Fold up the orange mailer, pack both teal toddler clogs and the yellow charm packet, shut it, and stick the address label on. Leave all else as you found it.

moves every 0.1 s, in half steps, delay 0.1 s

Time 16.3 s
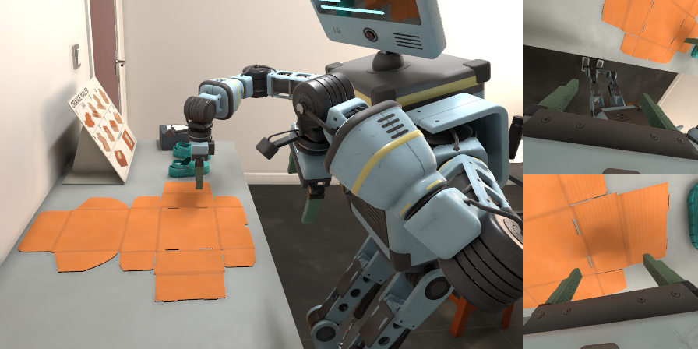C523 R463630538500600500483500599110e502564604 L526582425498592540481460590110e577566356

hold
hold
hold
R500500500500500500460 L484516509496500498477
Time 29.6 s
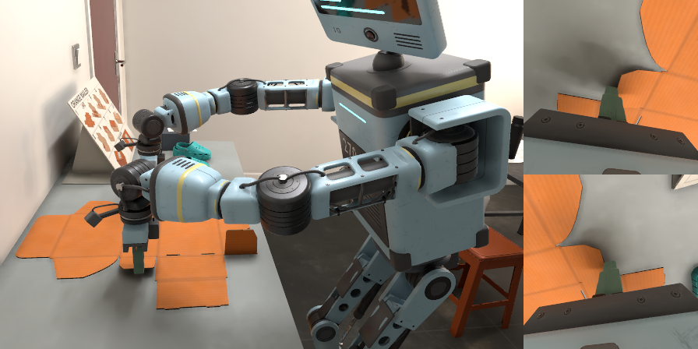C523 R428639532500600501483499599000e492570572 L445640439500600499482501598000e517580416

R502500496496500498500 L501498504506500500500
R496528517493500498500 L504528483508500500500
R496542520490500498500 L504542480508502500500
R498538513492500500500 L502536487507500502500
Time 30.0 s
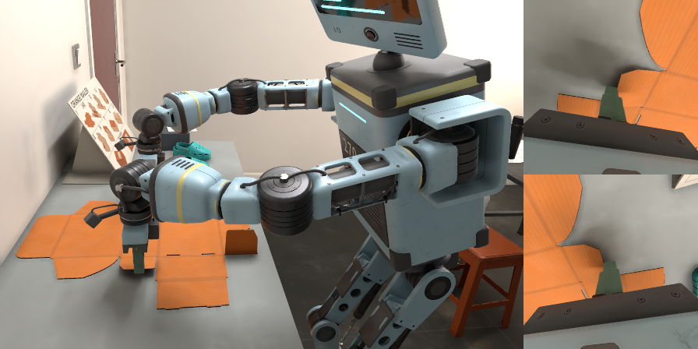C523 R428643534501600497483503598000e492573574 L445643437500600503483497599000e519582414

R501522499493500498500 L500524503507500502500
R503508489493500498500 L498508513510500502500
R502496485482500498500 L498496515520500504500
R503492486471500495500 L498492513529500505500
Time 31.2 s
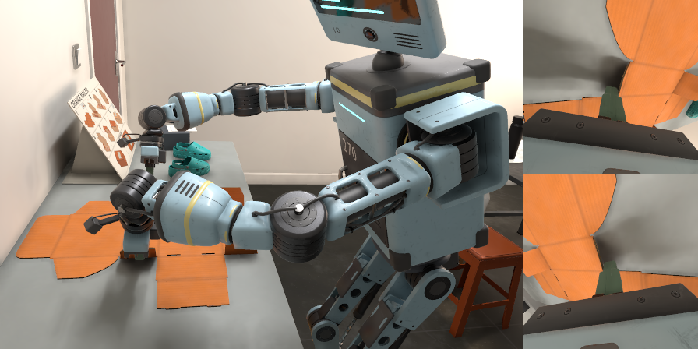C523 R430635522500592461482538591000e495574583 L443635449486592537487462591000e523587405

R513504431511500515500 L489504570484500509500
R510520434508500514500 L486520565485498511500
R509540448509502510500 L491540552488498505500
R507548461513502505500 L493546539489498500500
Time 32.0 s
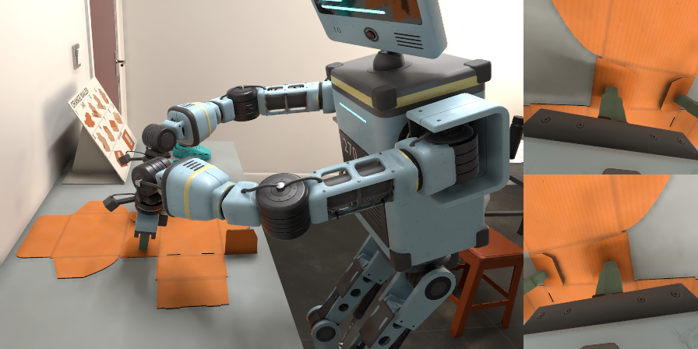C523 R433644505489597477480520596000e493576571 L440644467482597518486479597000e518587421

R501420501e495454521 L506422503501500499500
R502404509504500499513 L520404504497500497500
R495422521516500494500 L547416503493498501500e505466455
R485452530526502487522 L571442500490498507510e515484434
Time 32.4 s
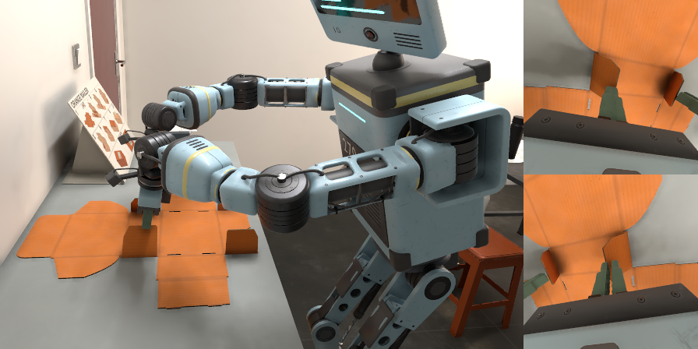C523 R433627507490598481480516597013e491566572 L446626468481597516486481597000e518580414

R477474534529502484500 L585472498487498509508e523500433
R479492536528502483500 L589494497488496511515e527510440
R488496525519502488500 L596500498490496512500
R497498508 L602502499487498512516
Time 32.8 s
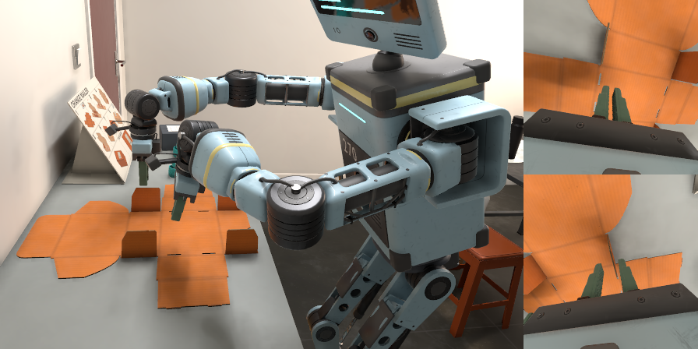C523 R429623514502600500483500599028e490563558 L466623467473596507485489598015e524581400

L602502499487498512500
L600502500487496512504
L600502500487496512500e511504485
L598502500487498512500
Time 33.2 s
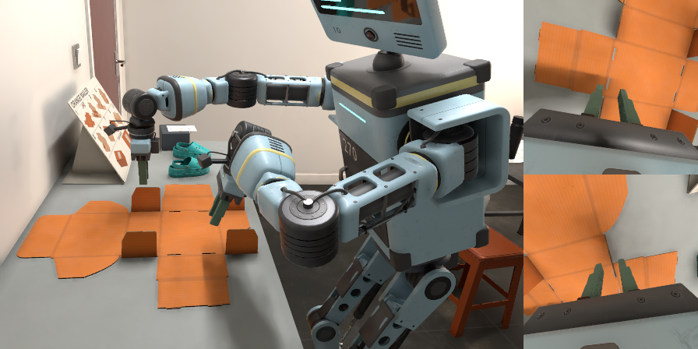C523 R429623514502600501483500599028e491563558 L489623467463593497484497599028e527583395

L562502500491498508500
L524504500
hold
hold
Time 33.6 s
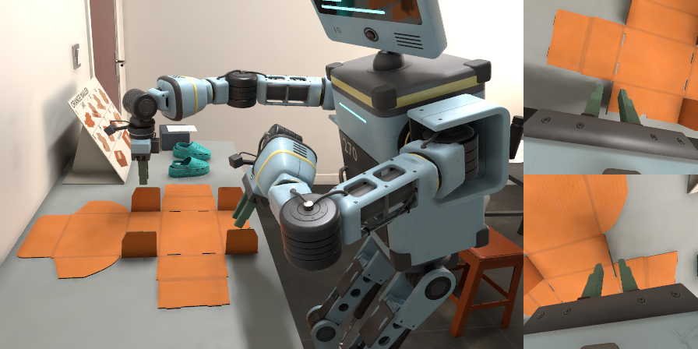C523 R429623514502600501483500599028e491563558 L497623466460591493483500598028e528584395

hold
hold
R501498501
R501498501
hold
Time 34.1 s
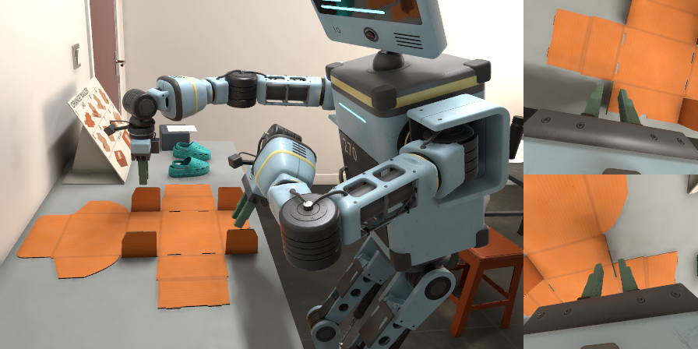C523 R429623514502600501483500599028e491562559 L497623466460591493483500598028e528584395

hold
R500530503499498499500 L506508503500500497500
R501556507499498499484 L508520506502498496500
R501552504 L506532503
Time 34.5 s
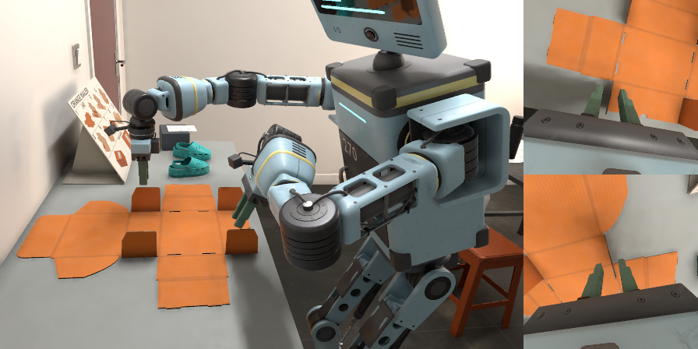C523 R429627515502600500482500598028e491566558 L498625467461592493483500598028e528585395

R499528501 L501538501501500499484
R501512499 L501536499
L500526500500500500500
L500514500
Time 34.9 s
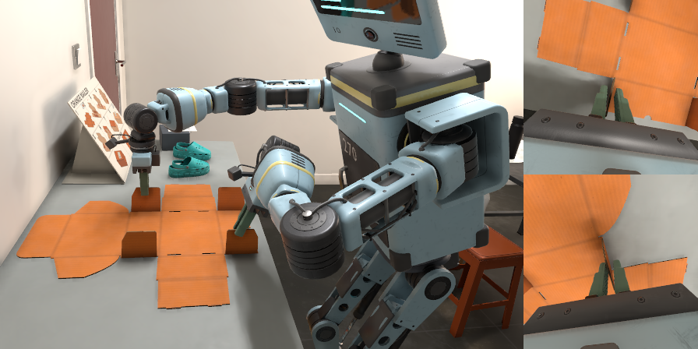C523 R429633515502600500482500598012e491568558 L498632467462592494482499598012e530589395

R499502501
hold
R501500499500500500488 L500500500500500500488
hold
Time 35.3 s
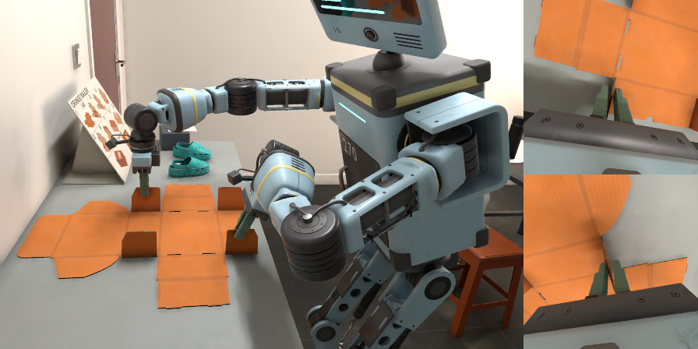C523 R429633515502600500482500598012e491568558 L498633467462592493482500598012e530589395

hold
R497502506501500501500
hold
hold
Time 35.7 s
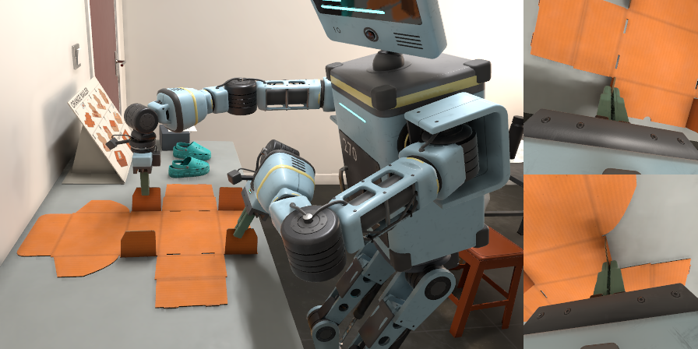C523 R430633514503600499482502598002e491568558 L498633468461592495483498599003e530589395

R495500507504500504500 L503502494496498496500
R500498508502500514500 L497500494496498487500
R505492509499500525500 L493496495500496476500
R511490509496500534500e503476586 L489494497501496469500e490484507
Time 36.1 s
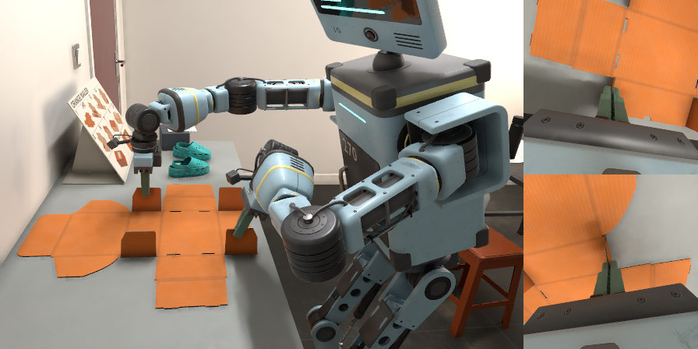C523 R430633514497600498482501598002e491567567 L497633468466594496484499599002e529589395

R515490508497500538500 L485496495503498465500e487482509
R520490506497498538500 L483496496504498463500
R520492504496498537500 L483498496504496461500
R521494505496498537500 L482498498504496463500
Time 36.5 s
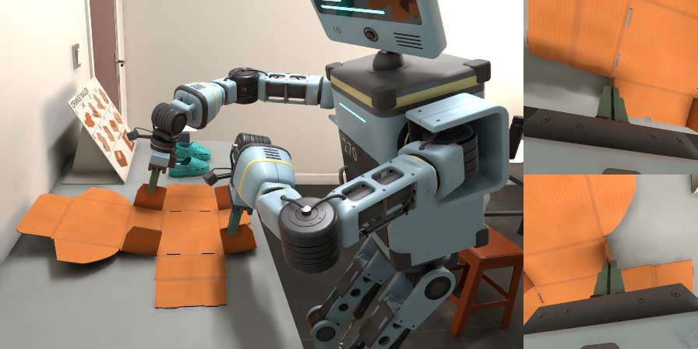C523 R435630515470595494482500598002e493563582 L493631468491600500484499599002e527586398

R524496505496498537500 L480502499504498463500
R531502504496498528500 L478504496506498468500
R539506504496498517500 L473510495505496473500
R546514506499498499500 L466516493502496485500
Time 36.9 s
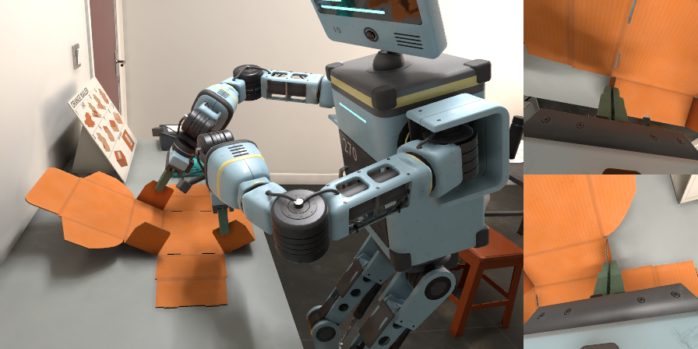C523 R440629516447584491483500599002e496564591 L489631467518598504484499599002e523586404

R552524504504496480500e502496509 L458524493
R552536504506494468500e497494497 L455532492
R549544503509494459500 L458540493497496508500
R542550502508496455500 L466542493495496513500
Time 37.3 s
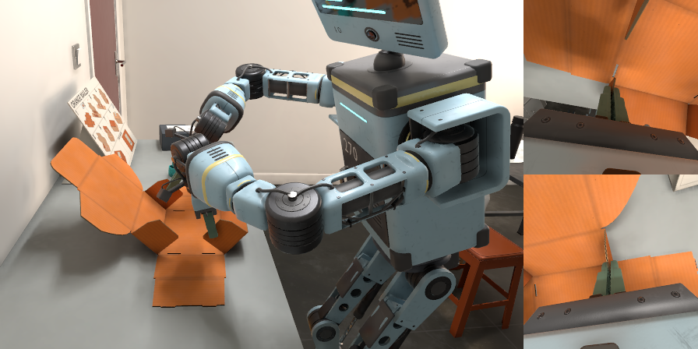C523 R448631518455589493484500599003e496562592 L481634466524597505484499599003e521586409

R534554501508496455500 L473542495495496515500
R527554500509494456500 L478542496494496517500
R521552499507494458500 L482542498494498517500
R513542499506496468500 L490522498494498514500
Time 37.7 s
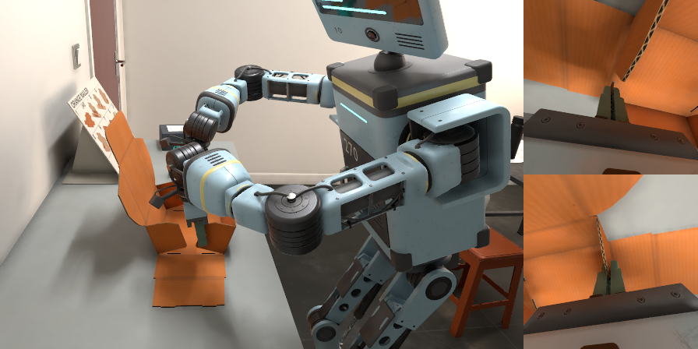C523 R455637519482598497483500599003e495565588 L476640465515599504483498599003e522588409

R506530497504496483500 L503492500495498510511
L506484500e502486487
L500486500
hold
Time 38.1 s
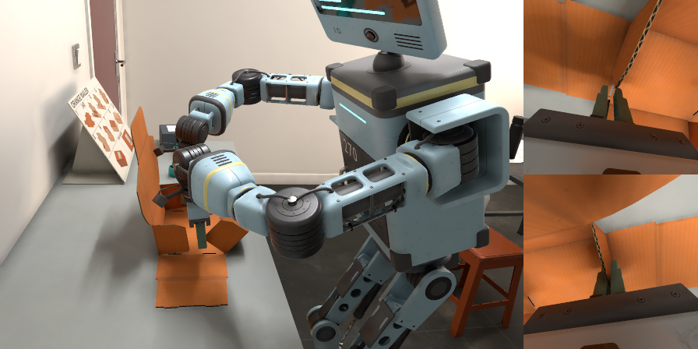C523 R456640518491600498483501598003e495566586 L477638465511599503482499598014e522586407

hold
L500488500500508503500
L506466500500520506500
L507454502501530507500
